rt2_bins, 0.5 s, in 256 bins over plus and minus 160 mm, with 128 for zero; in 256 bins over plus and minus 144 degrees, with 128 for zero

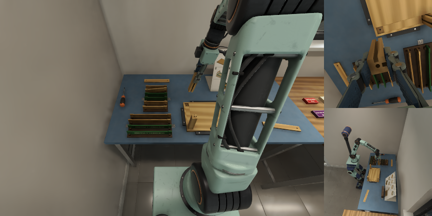R 531 -50 260, 9 9 -99, -100 1 -9, 27. Base. Head 0 53. Camera -6 135 688, 61 0 -79, 0 -100 0

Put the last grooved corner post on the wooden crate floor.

0 128 130 59 128 128 128 255 128 128 128 128 128
